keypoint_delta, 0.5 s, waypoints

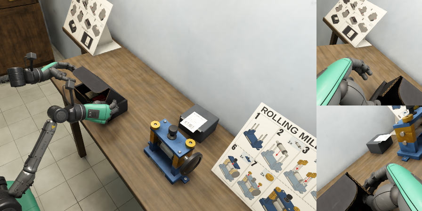R -142 652 680, 26 45 86, 96 0 -29, 2, tips 15 38 124, 24 55 126, 7 54 124, -10 43 56, -22 42 51. L -327 634 827, 88 46 14, 15 0 -99, 55, tips 15 -12 124, 24 -84 125, 6 -80 125, -10 -41 62, -22 -39 57. Base. Camera 1559, 5 69 72, 100 -7 0

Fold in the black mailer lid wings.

R500502502503502498495502501t501507498i497490496m499498498r500499500l500500500 L493424561456540444495539454t500500500i500501500m500498500r500500504l500500501 B500500500
